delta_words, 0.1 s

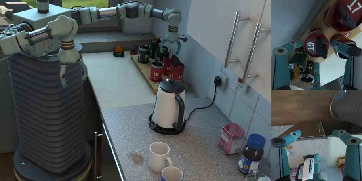R -242 677 1215, 5 100 1, 31 -2 95, 97, tips 0 -57 147, 49 28 147, -49 28 147. L 267 798 1831, 0 100 0, -3 0 -100, 89, tips 0 52 147, 45 -26 146, -45 -26 146. Base. Camera 1827, 3 51 86, 100 -6 0

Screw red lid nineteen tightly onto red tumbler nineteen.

R right 49 down 23 near 22 tipnear 2 ccw 28 tipright 6 close 1t500500500i500500500m500500500 L left 8 up 49 near 8 tipaway 0 close 8t500498500i496503500m505503500 B500500500
